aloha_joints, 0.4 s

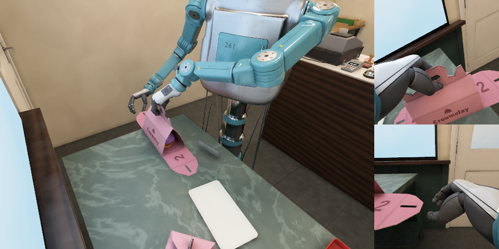R joints -40 26 17 81 -14 23 95, 246 -464 -5, 60 42 -68, 71 -67 21, 27, tips 15 26 124, 21 67 125, 4 68 125. L joints 71 -12 -104 79 33 -55 95, 366 -229 143, -12 -28 -95, -92 39 0, 0, tips 14 -39 123, 21 -52 124, 4 -53 125. Torso joints 456. Base. Camera 991 259 641, -71 -40 -58, -51 86 3
[1.239, -0.208, -1.822, 1.387, 0.576, -0.967, 1.664, 0.00, 0.014, -0.039, 0.123, 0.021, -0.052, 0.124, 0.004, -0.053, 0.125, -0.693, 0.460, 0.297, 1.415, -0.247, 0.405, 1.658, 0.28, 0.015, 0.026, 0.124, 0.021, 0.067, 0.125, 0.004, 0.068, 0.125, 0.456, 0.000, 0.000, 0.000]

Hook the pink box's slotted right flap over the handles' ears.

[1.210, -0.189, -1.814, 1.430, 0.524, -1.001, 1.677, 0.00, 0.020, -0.062, 0.113, 0.020, -0.037, 0.117, 0.005, -0.044, 0.120, -0.702, 0.372, 0.315, 1.457, -0.256, 0.367, 1.611, 0.27, 0.015, 0.026, 0.124, 0.021, 0.067, 0.125, 0.004, 0.068, 0.125, 0.456, 0.000, 0.000, 0.000]
